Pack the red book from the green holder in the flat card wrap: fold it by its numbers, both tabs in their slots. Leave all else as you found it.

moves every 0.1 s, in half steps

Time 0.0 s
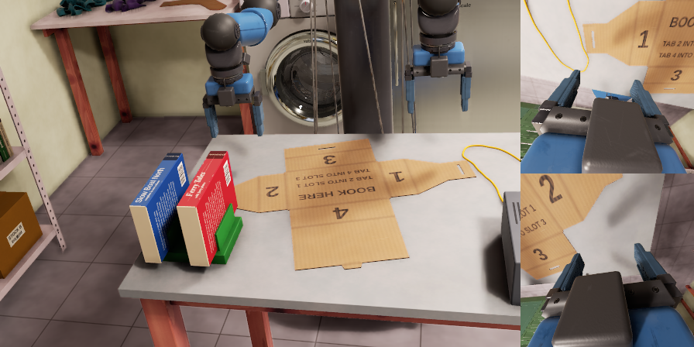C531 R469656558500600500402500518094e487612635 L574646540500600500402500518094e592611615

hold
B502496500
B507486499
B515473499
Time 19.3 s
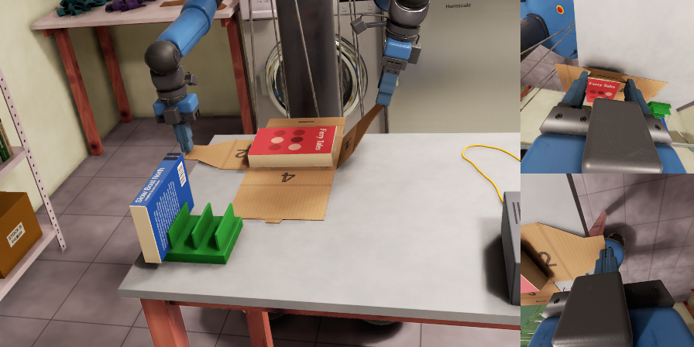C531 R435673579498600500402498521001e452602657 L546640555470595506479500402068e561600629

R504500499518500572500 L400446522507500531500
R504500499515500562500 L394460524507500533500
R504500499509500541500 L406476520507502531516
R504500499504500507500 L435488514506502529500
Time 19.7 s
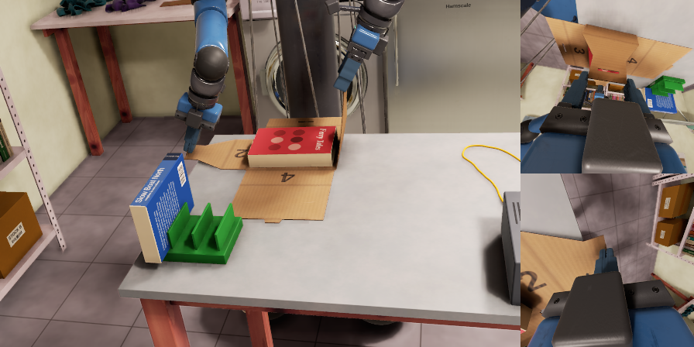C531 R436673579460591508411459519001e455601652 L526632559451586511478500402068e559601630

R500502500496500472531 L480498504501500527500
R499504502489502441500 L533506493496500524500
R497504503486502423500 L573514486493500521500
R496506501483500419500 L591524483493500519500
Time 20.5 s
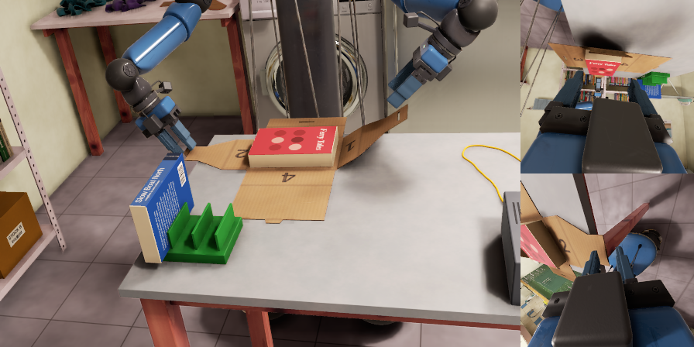C531 R434674579554584488418555518032e445600651 L555643553430571508481492402084e568599624

R478494504491500453500 L578554482506494500460
R465500508492500465500 L568566485506496498500
R463512508495500476500 L557574488505500496500
R474528505499500488500 L543580490505504496460
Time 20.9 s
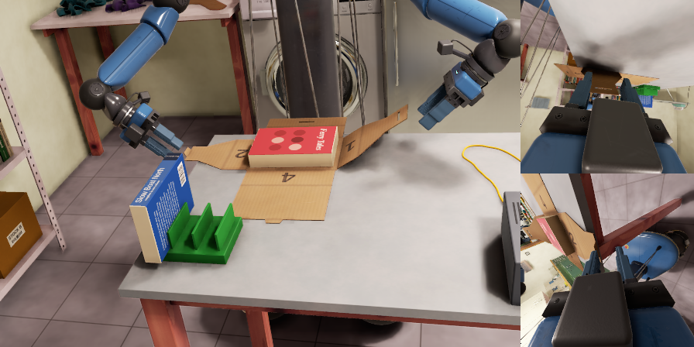C531 R427675581572567484434574514032e432596642 L569658550429570510482496402046e576595614

R492538502499500496500 L527578494505504496466
R514540498 L504566501503504497500
R532532495500500500500 L479542506503504497500
R536514494499500498500 L453502511
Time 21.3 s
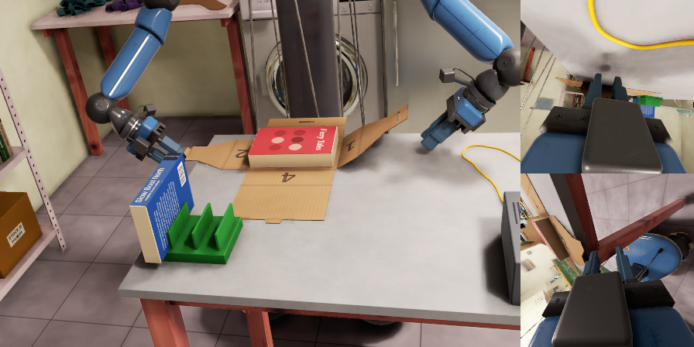C531 R431683580573566484436575514032e428593636 L568670550431571514479500402020e580589604

R531492493499500496500 L436466516501502498500
R524462495 L435444518
R520440498 L440432515
R526426497501500504500 L440430515
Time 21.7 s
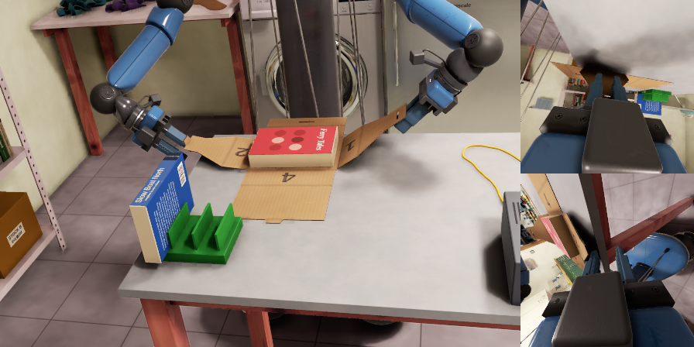C531 R436673579574565484436576514032e435597642 L554657553432572515479500402020e571596616

R536414494502500508500 L434434517
R547408491503500512500 L426438517
R563410486505500517500 L410446519
R579416484505500524500 L396460523
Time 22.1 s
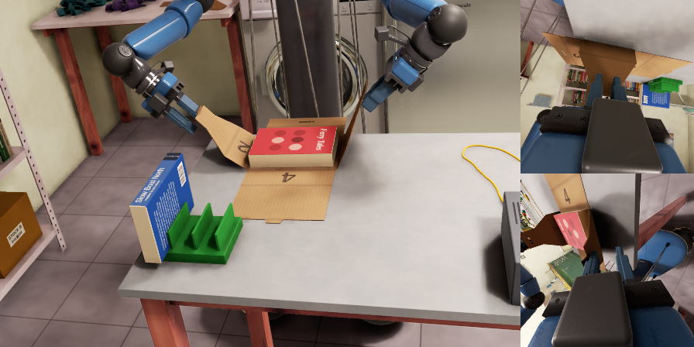C531 R448654576565575486427567516032e446601653 L537645557432572515479500402020e564600626

R593428482506500527500 L391480525
R602446478506500529500 L393498524
R606468476506500527500 L403518523
R600486478507500523500 L422534518500500500500
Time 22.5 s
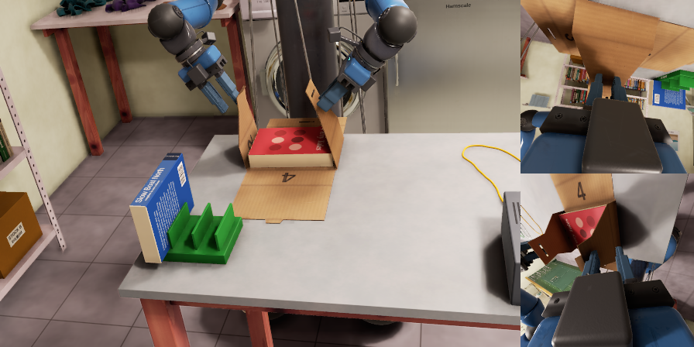C531 R470644572547588490414548519032e452602657 L515647562432572515478500402020e560601632

R584502480505500519500 L449544510499500496500
R564510484502500516500 L473548506497498490500
R543512490501500512500 L490544503498498484500
R529512494503500510500 L502538501497500482500
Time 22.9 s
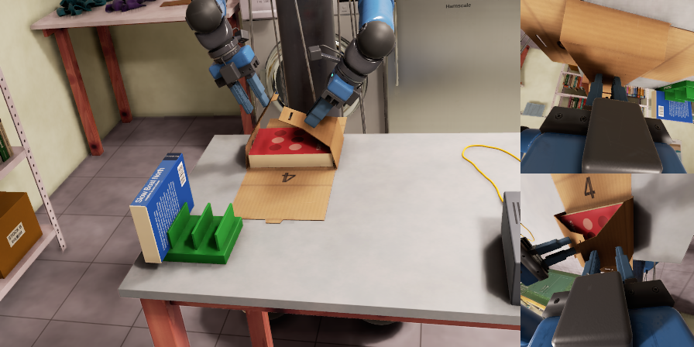C531 R482647569536593492409537520032e455601653 L509656563438578514479500402020e558601633

R524514495503500510500 L506530498496500485500
R522520496501500512500 L508520498496500487500
R524528495502500516500 L508512498497500490500
R526538495505500519500 L506508498
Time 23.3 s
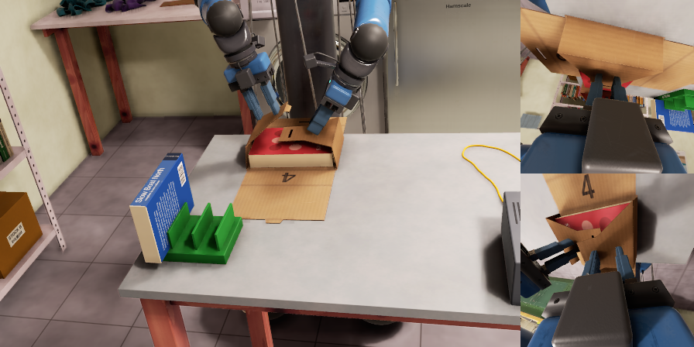C531 R487652568525597494406526521032e457601650 L511660563445583512479500402020e558601633

R524542495505500519500 L504504499
R518540497502500516500 L504502499
R510526497
R500514500500500500500
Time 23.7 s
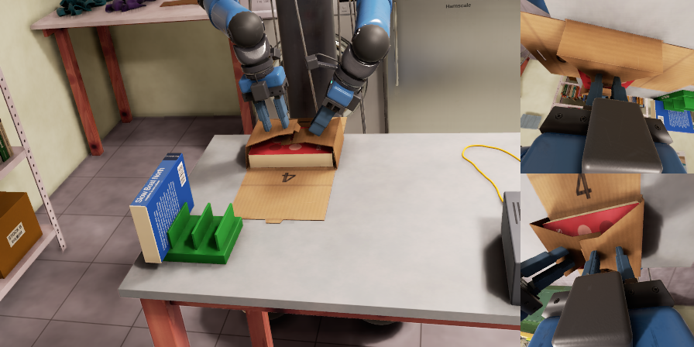C531 R491659567516599496404517521032e460600646 L511661562445583512479500402020e558601633

R490502501500500492500
R482498503498500486500 L500500500
R480494504496500485500
R483494505495500483500 L500498500
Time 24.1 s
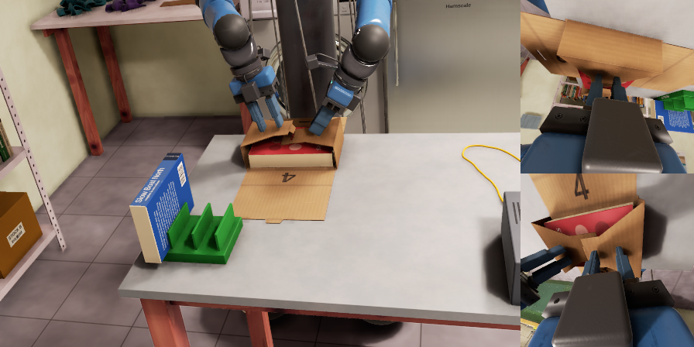C531 R487658568526596494406527521032e458600649 L511661562445583512479500402020e558601633

R488496503496500487500
R492498502498500492500 L502500499
hold
hold
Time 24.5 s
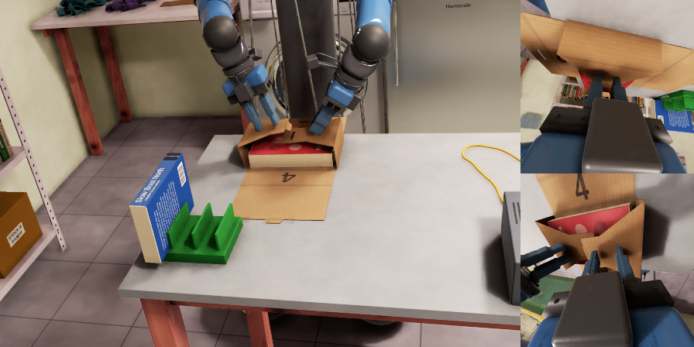C531 R486658568531595493408532520032e456601651 L512660562445583512479500402020e558601633

R502502499
L500498500
R502504499 L502498499
R504504499 L502498499
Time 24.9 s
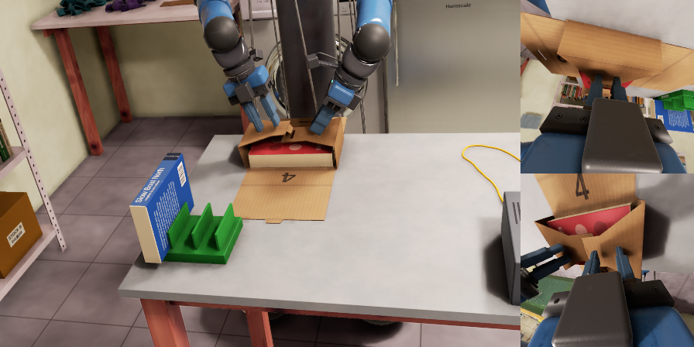C531 R486658568531595493407532520032e456601651 L512660562445583512479500402020e558601633

R504504499
hold
R504502499
R506502498
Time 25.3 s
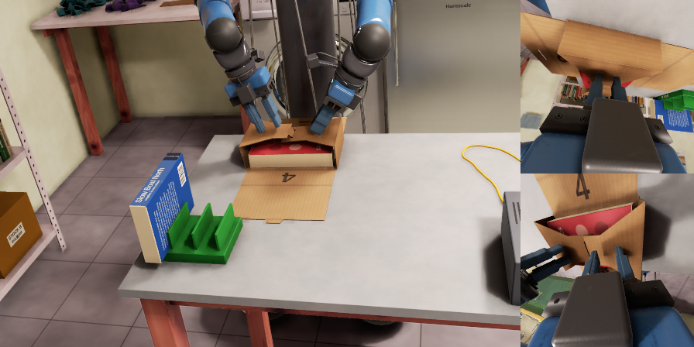C531 R487659568531595493407532520032e457601651 L512660562445583512479500402020e558601633

R510500497
R510500497
R508502498
hold
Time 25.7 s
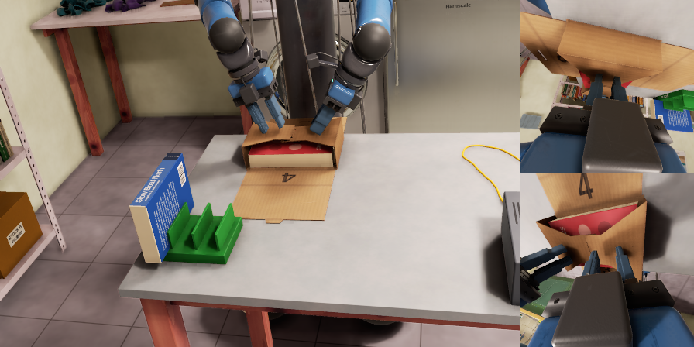C531 R489659567531595493407532520032e457601650 L512660562445583512479500402020e558601633

hold
R500502500
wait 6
L498500501
hold
hold
hold
R496494501 L500498500502500499540
R490488503499500498500 L500494500502500499540
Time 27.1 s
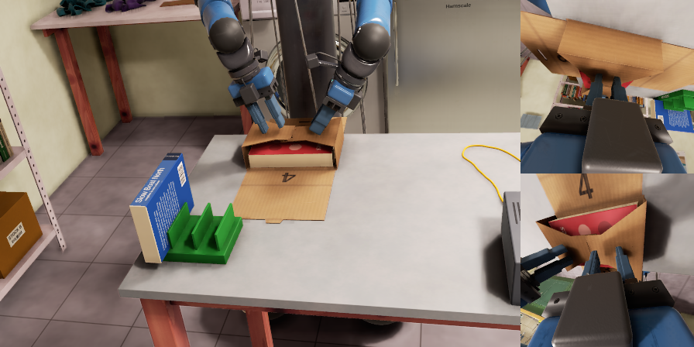C531 R488659567531595493407532520032e457601650 L512660562445583512479500402020e558601633

R477484507499500496500 L499490498499500498540
R464482512498500492496 L496488501499500496540
R448490521498500484500 L490490503497500488540
R435502527496500478500 L487494504495500481540
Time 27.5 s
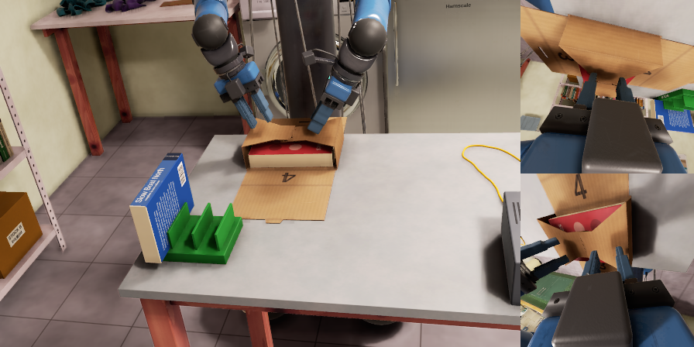C531 R481656570538592492410538520032e455601655 L511658562449585511479500402045e557601634

R427508529495500474500 L483500505495500474540
R425512529494500473500 L478504504493500469528
R426514531494502473500 L476506505492500465500
R426514531492502473500 L476504505492500465500
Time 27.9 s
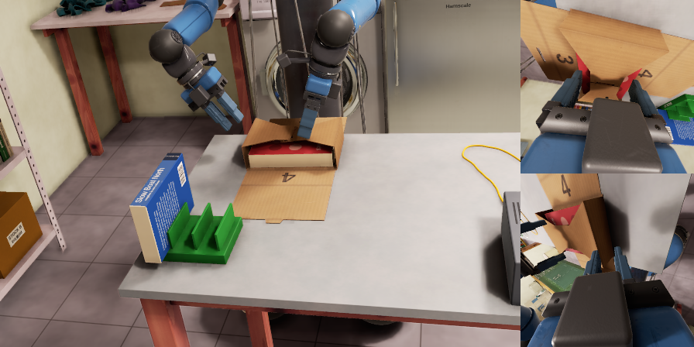C531 R464658577556582487420557518028e452602661 L506659564470595507479500402088e555601633

R426514531492500473500 L476502505493500467500
R424512532494500473500 L478504504493500467500
R423512530494500473500 L480508504494500473500
R423512530494500473500 L482512503496500478500
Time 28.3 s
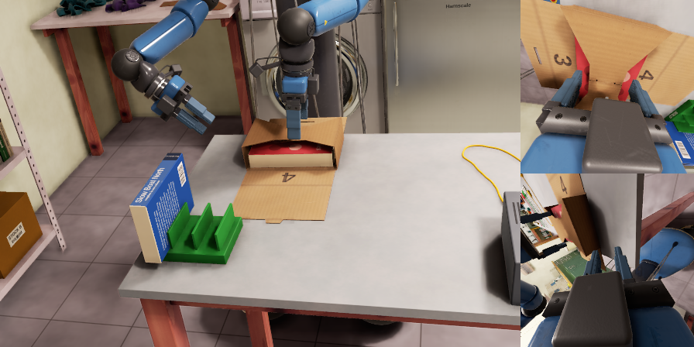C531 R447661584572567483435574515028e448601658 L501660564494600501479500402088e549600630

R425510529495500474500 L488520503498500486500
R432510525495500476500 L494524502498500494500
R450506520497500482500 L498520501
R468504513499500490500 L498514501500500500477
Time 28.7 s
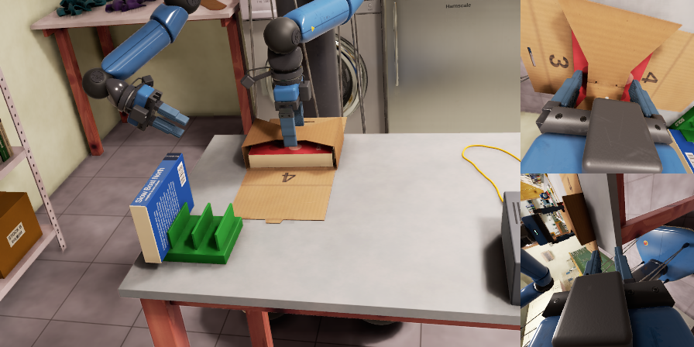C531 R433663589583552480450586512028e437599651 L500664565500600500479500402088e547599629

R485502506
R497500503500500500500
hold
hold
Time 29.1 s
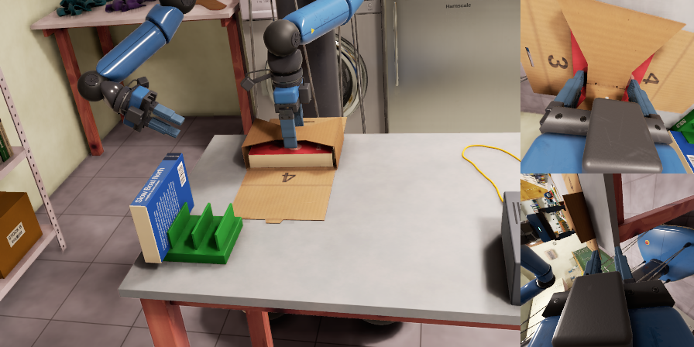C531 R431663590584550479451587511028e435599650 L499665565501600500479500402075e547599629

hold
hold
L501500502500506500500
L502500506500514500500
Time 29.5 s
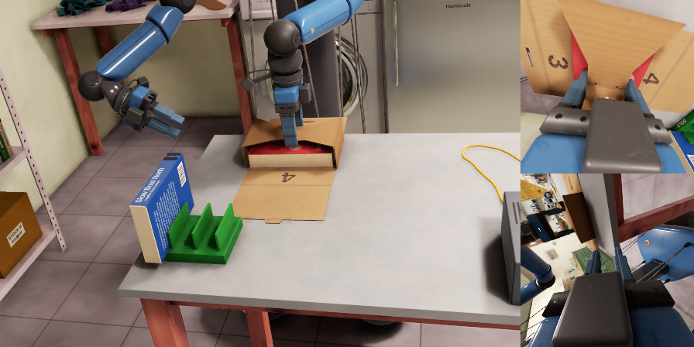C531 R431663590584550479451587512028e435599650 L500665565500600500479500402067e547599629

L503500510500526500500
L501500512500536500500
L502500516500544500500
L504500520501550502500
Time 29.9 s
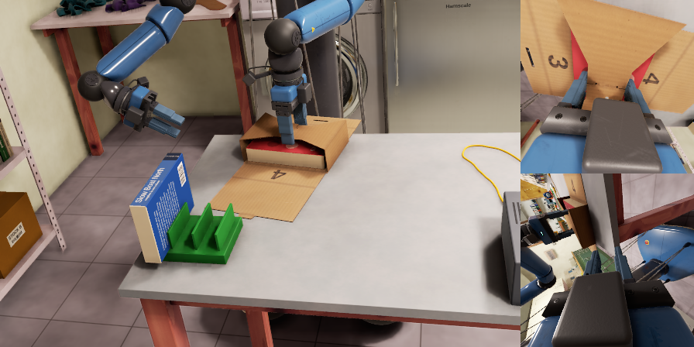C531 R431663590584550480451587512028e435599650 L500665567501600500454500411067e548600631

L504500520501550502500
L503500518500550500500
L502500516500552500500
L501500512500552500500
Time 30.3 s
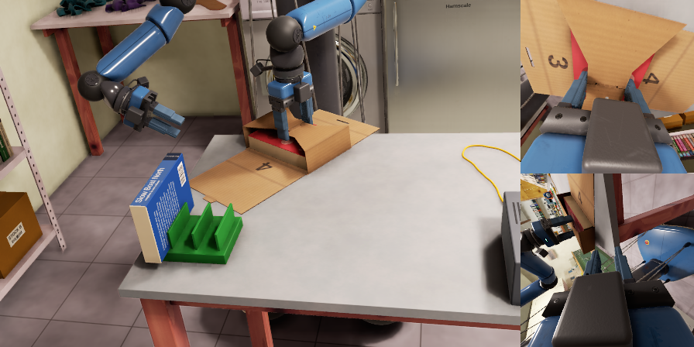C531 R431663590584550480451587512028e435599650 L501665571500600500423500436067e550601634

L500500508500552500500
L502500506500552500500
L501500504500550500500
L499500502500550500500
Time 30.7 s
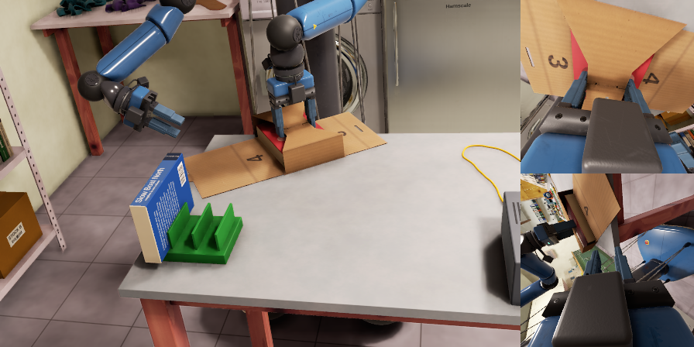C531 R431663590584550480451587512028e435599650 L501665573500600500404500470067e551601635

L498500501500552500500
L498500501500552500500
L500500500500546500500
L500500500500538500500
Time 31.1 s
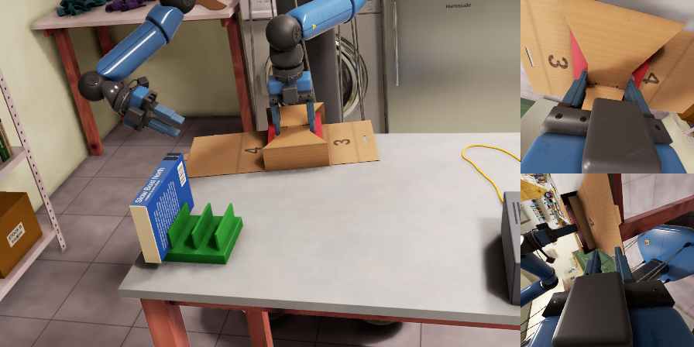C531 R431663590584550480451587512028e435599650 L500665573500600500400500504067e550601635

L500500500500528500500
L500500500500518500519
L500500500500510500500
hold
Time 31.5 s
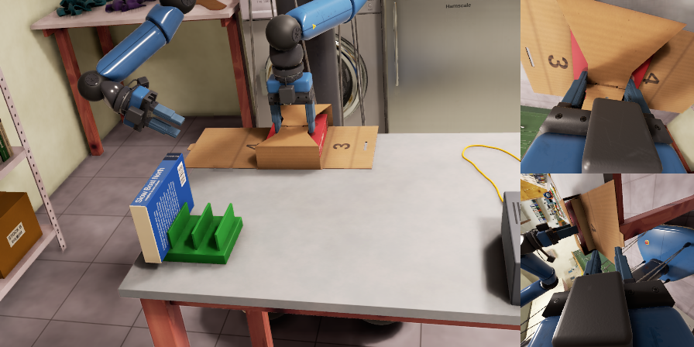C531 R431663590584550480451587512028e435599650 L500665573500600500403500523067e550601635

hold
hold
hold
L500496500
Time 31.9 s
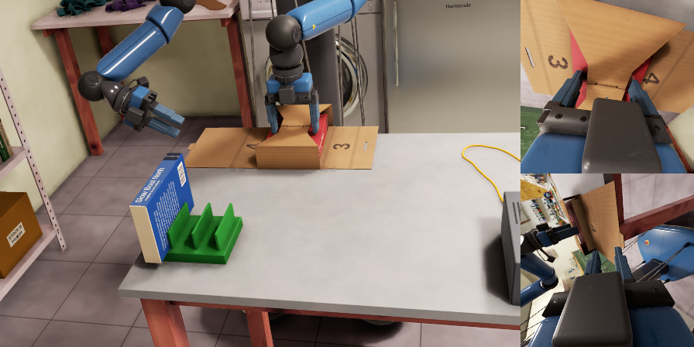C531 R431663590584550480451587512028e435599650 L500665573500600500403500524086e550601635

R500500500 L500488500
R500504500 L501476502
R500508500 L509460504
R500510500 L520448505501500502500
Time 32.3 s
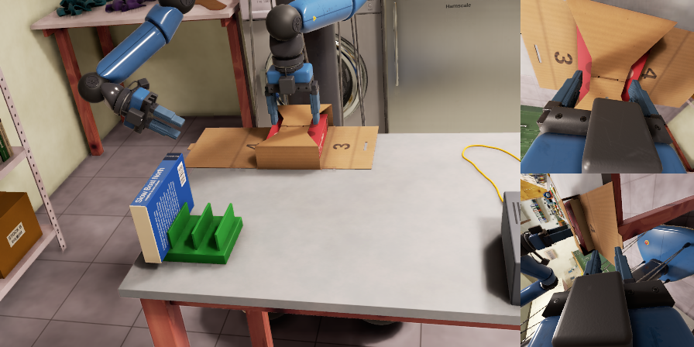C531 R431665590584550480451587512028e435598650 L502658573500600500403500524086e551601635

R502510499 L543454511503500510500
R502512499 L568466518505500517460
R502512499 L588482523508500527460
R501510502 L599496526510500535460
